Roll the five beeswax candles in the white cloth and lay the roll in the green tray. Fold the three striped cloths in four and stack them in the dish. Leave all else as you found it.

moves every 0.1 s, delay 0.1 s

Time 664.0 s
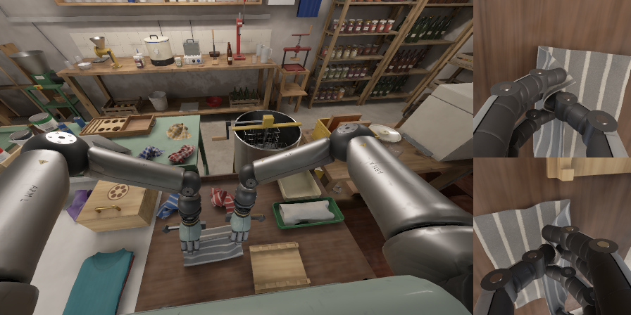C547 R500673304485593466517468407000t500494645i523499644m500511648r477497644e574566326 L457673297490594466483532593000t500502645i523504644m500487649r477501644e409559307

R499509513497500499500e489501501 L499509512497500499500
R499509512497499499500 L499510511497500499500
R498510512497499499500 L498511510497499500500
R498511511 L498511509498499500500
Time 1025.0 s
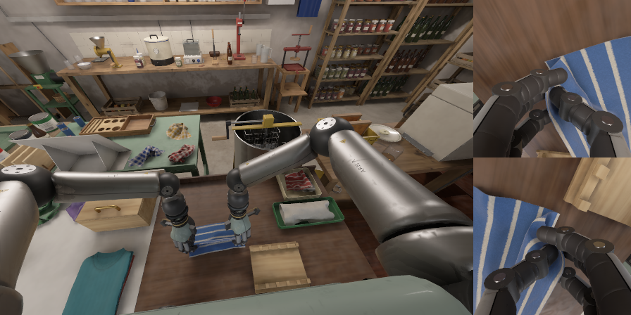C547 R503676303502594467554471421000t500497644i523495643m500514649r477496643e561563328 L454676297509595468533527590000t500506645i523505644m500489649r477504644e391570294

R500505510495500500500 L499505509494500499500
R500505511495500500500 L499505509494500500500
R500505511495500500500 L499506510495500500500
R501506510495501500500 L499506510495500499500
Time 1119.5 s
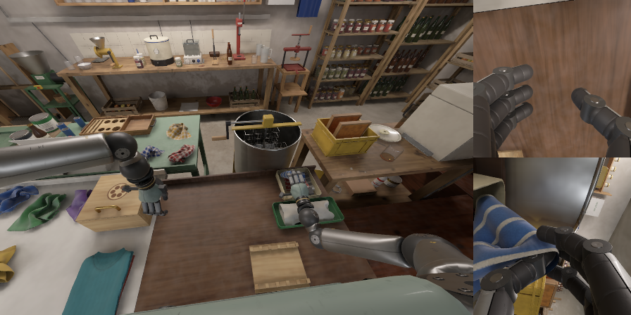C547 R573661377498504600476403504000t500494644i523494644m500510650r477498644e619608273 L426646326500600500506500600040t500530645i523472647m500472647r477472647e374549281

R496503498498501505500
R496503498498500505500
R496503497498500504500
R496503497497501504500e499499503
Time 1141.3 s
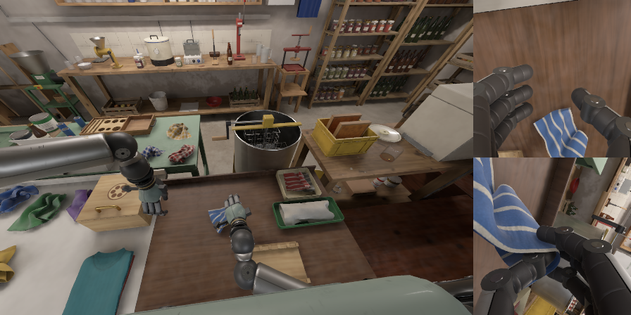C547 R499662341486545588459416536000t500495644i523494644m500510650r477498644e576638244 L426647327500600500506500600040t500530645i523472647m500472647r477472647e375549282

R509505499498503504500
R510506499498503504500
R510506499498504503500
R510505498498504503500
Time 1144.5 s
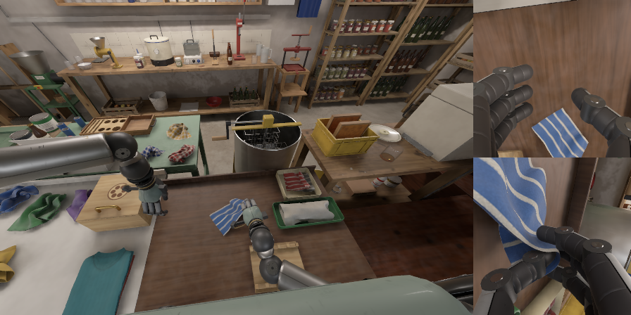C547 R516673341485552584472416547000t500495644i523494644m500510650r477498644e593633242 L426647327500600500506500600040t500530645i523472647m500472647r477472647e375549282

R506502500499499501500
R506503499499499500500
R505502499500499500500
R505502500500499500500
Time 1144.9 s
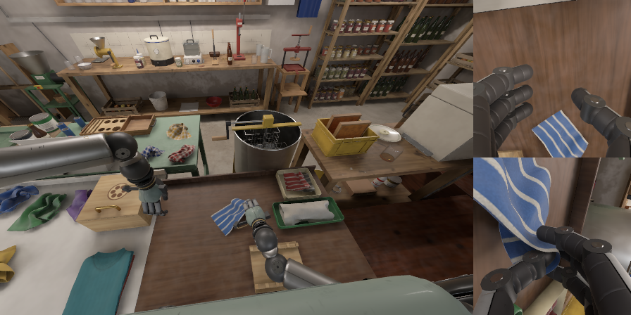C547 R518674341483552584472416547000t500495644i523494644m500510650r477498644e596631242 L426647327500600500506500600040t500530645i523472647m500472647r477472647e375549282

R505502500499499501500
R506503499498499501500
R506503498
R505503498498500500500
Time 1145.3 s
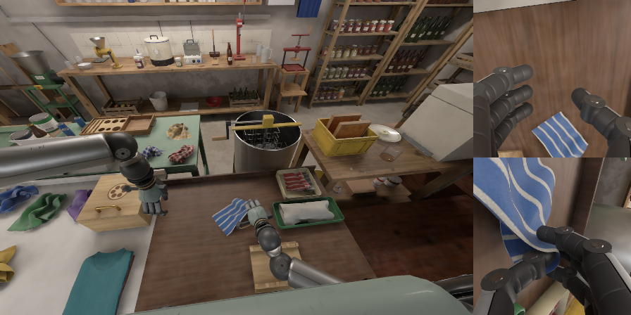C547 R520675341482554582472417548000t500495644i523494644m500510650r477498644e599630242 L426647327500600500506500600040t500530645i523472647m500472647r477472647e375549282

R504503498497500501500
R504503498
R504503498498500500500
R504504498497500500500
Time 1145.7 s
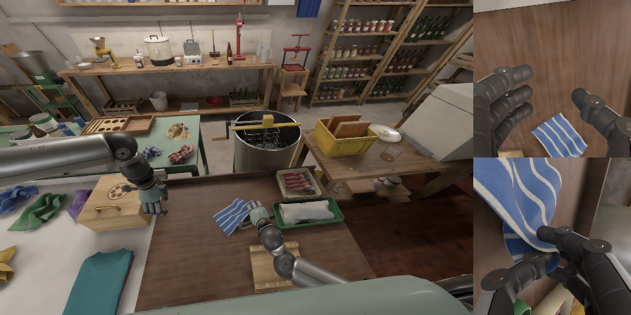C547 R522677341481556581473418551000t500495644i523494644m500510650r477498644e601629242 L426647327500600500506500600040t500530645i523472647m500472647r477472647e375549282

R504503498497500501500
R504503497497500501500
R503503497496500500500
R503504497496500500500
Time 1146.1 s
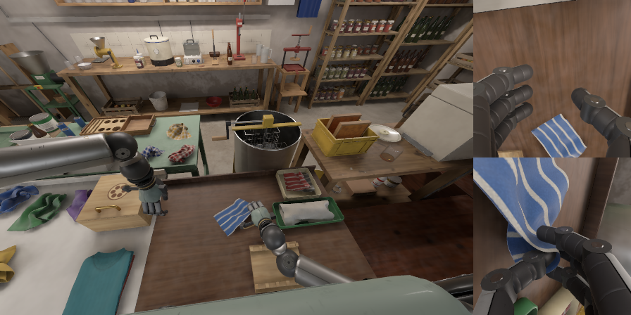C547 R523679340481560578473421555000t500495644i523494644m500510650r477498644e603628243 L426647327500600500506500600040t500530645i523472647m500472647r477472647e375549282

R504504497497501501500
R503504496497501501500
R502503496497501501500
R502503496497501501500
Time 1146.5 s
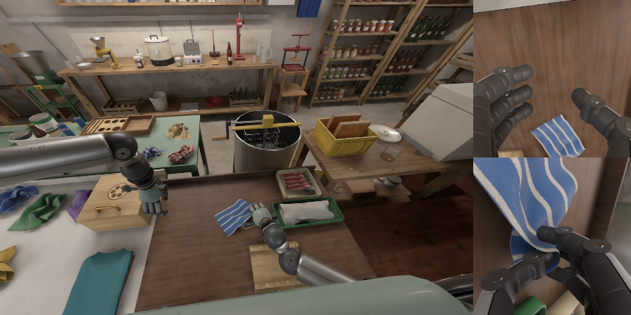C547 R524681339481564575475423559000t500495644i523494644m500510650r477498644e604627242 L426647327500600500506500600040t500530645i523472647m500472647r477472647e375549282

R501504496497501501500
R501503496497501501500
R501503496497502501500
R500503495497502502500
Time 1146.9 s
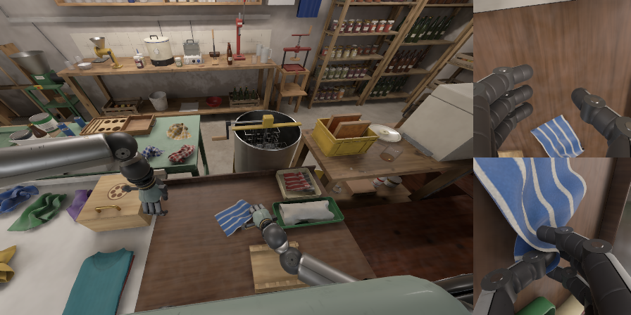C547 R525683338481567572477426563000t500495644i523494644m500510650r477498644e604627242 L426647327500600500506500600040t500530645i523472647m500472647r477472647e375549282

R500503495497502502500
R500503495497502501500
R500503496497502501500
R501503496497501501500
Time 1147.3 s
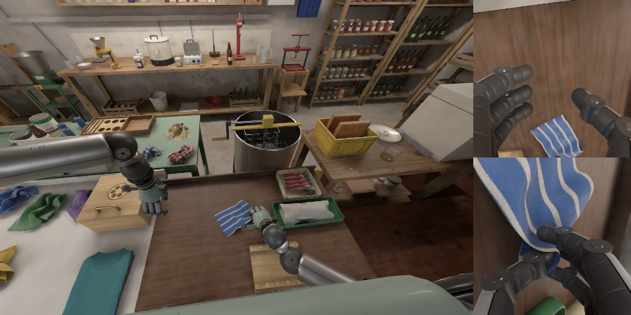C547 R524685336482570569481428567000t500495644i523495644m500510650r477498644e603628241 L426647327500600500506500600040t500530645i523472647m500472647r477472647e375549282

R501502496498501501500
hold
hold
hold
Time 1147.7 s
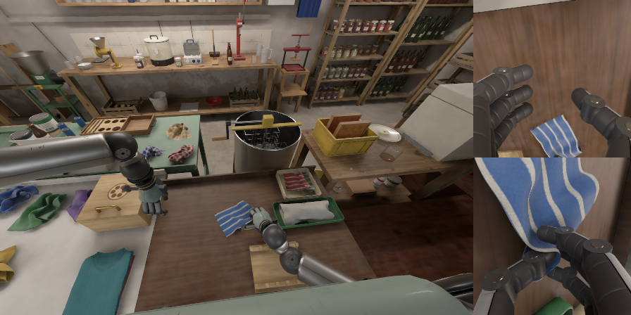C547 R525686335482571568482430569000t500495644i523495644m500510650r477498644e603628240 L426647327500600500506500600040t500530645i523472647m500472647r477472647e375549282

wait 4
R500500499
hold
hold
hold
R499496501499500500500t500509496i500501500m500486494r500501501
R498494503t500505498i500504501m500489495r500503502
R499494504499500499500t500497500i500512502m500496496r500509502
R499496503t500498501i500510503m500495497r500507502
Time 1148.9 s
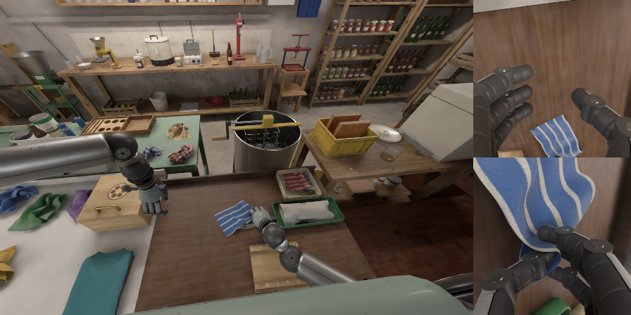C547 R524684336482572567482431570000t500495644i523497644m500511650r477499645e602628242 L426647327500600500506500600040t500530645i523472647m500472647r477472647e375549282

R499496502t500493501i500511502m500497496r500509501
R500497501t500496501i500505501m500496497r500504501
R500497501t500492501i500506500m500500497r500505501
R500497501t500495500i500502500m500499498r500502500
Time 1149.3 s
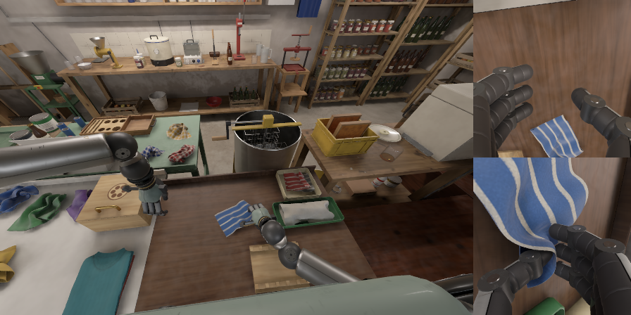C547 R524683337483573567482431570001t500490645i523507647m500508646r477508646e602628242 L426647327500600500506500600040t500530645i523472647m500472647r477472647e375549282

R499497502t500493500i500505500m500504499r500505500
R499497502t500494500i500507500m500508501r500507500
Rt500492500i500510500m500511502r500510500
Rt500491499i500512500m500512501r500512500
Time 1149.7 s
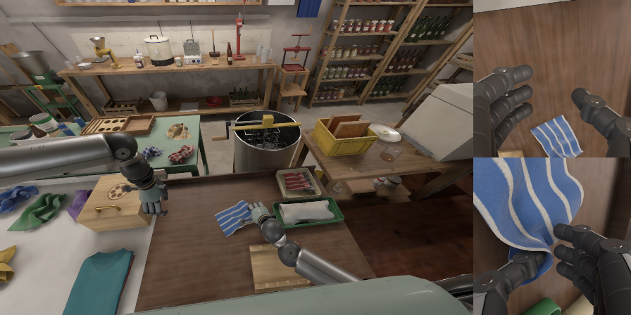C547 R523682338483573567482431570012t500483645i523513646m500513645r477513646e602629243 L426647327500600500506500600040t500530645i523472647m500472647r477472647e375549282

Rt500491500i500510500m500511501r500511500
Ri500507500m500507500r500507500
hold
hold
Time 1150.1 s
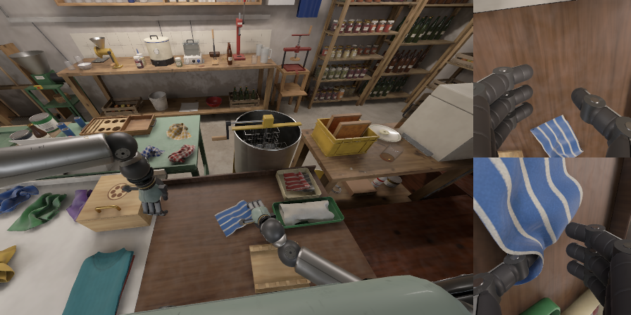C547 R523682338483572567482431570033t500474645i523524646m500524646r477524646e602629243 L426647327500600500506500600040t500530645i523472647m500472647r477472647e375549282

R501500498t500498500i500502500m500501500r500501500
R502500496t500497500i500502500m500502500r500502500
R502499494i500502500m500502500
R502500492499499500500m500502500r500502500
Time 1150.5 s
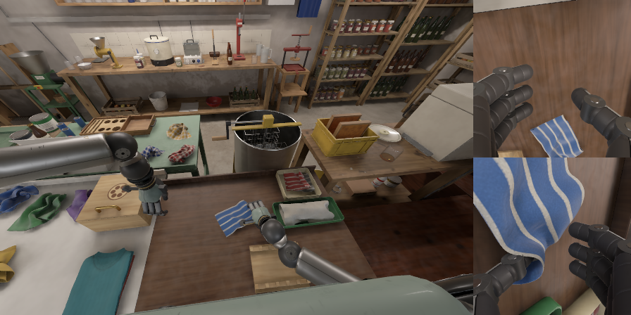C547 R524682337483573567482431570037t500472645i523526646m500526646r477526646e602628242 L426647327500600500506500600040t500530645i523472647m500472647r477472647e375549282

R502500491
R503500491499500500500
R503500490
R504500490499500500500t500499500i500502500m500502500r500502500e506497499
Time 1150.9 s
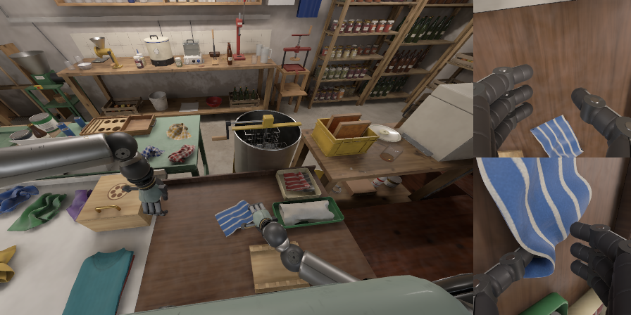C547 R525683333482574565481432571039t500471645i523527647m500527647r477527646e604627240 L426647327500600500506500600040t500530645i523472647m500472647r477472647e375549282

R503499489t500497500i500503500m500503500r500503500
R502498490499500500500
R503498490498500499500
R503498490498500499500i500501500
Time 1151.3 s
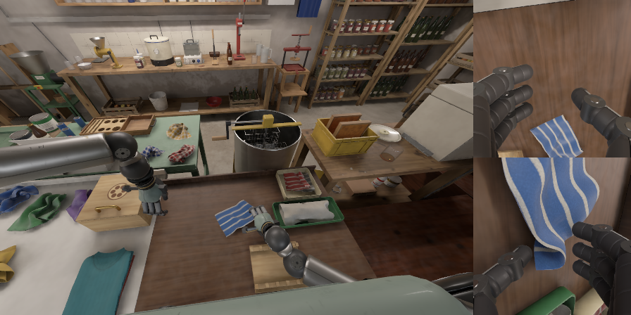C547 R526682329483575564481434573043t500469645i523529647m500530647r477530646e606626239 L426646327500600500506500600040t500530645i523472647m500472647r477472647e375549282

R502496491498499500500t500496500i500504500m500503500r500503500
R501494492498498500500t500497500
R500493494497497499500i500503500m500503500r500503500
R498491495497496499500
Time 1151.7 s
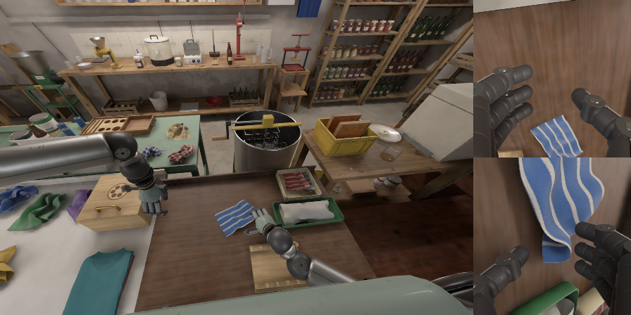C547 R526680326482578560478437574048t500466645i523533647m500532647r477532646e609624238 L426646327500600500506500600040t500530645i523472647m500472647r477472647e375549282

R497490497497495499500
R496490498497495499500
R496491499497495499500
R496490499497495499500
